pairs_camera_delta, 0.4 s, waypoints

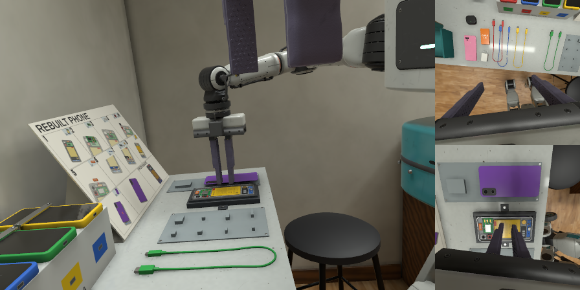R 21 88 833, 11 97 21, 97 -6 -25, 21. L 35 -64 218, 11 97 21, -16 -19 97, 128. Camera 313, -11 -97 -21

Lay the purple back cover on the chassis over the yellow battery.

R: position x=+9 y=-21 z=+67 rotation rx=+4.7 ry=+41.3 rz=+9.1 grip=+69 | L: position x=+0 y=+0 z=+0 rotation rx=+0.0 ry=-0.1 rz=+0.0
